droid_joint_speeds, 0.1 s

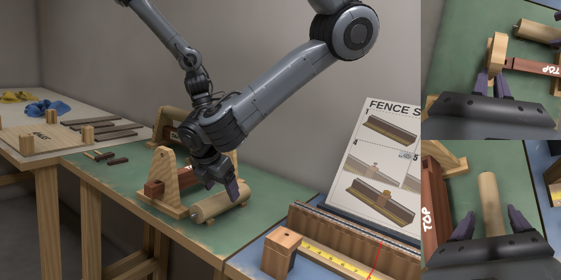R joints 33 32 -133 96 51 -72 -84, 220 -195 66, 52 -17 -84, -31 -95 0, 72. L joints 63 -1 -125 53 -26 15 -131, 429 -85 107, -12 -46 -88, -97 26 0, 18. Torso joints 786. Base. Camera -481 -428 418, 89 35 -29, 39 -91 10

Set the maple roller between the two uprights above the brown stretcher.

[-0.22, 0.04, 0.45, -0.37, -0.56, 0.32, 0.23, 0.23, 0.00, 0.00, 0.00, 0.00, 0.00, 0.00, 0.00, 1.00, 0.000, 0.000, 0.000, 0.00]
